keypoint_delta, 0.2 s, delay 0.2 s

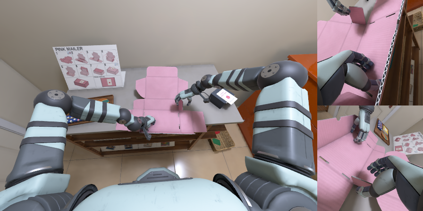R 150 596 412, 0 100 -8, -99 0 10, 49, tips 13 9 105, 18 70 105, 4 71 105, -10 71 102. L -51 679 299, -2 100 -4, -57 -4 -82, 40, tips 14 -13 104, 17 -65 105, 3 -66 105, -10 -66 102. Base. Head -4 56. Camera 1495, 0 83 56, 100 0 0

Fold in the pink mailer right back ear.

R499545497503500500494499502t500499500i500500500m500499500r500500500 L499508499494498492499501499t500503500i500500501m499499501r500500500 B500500500
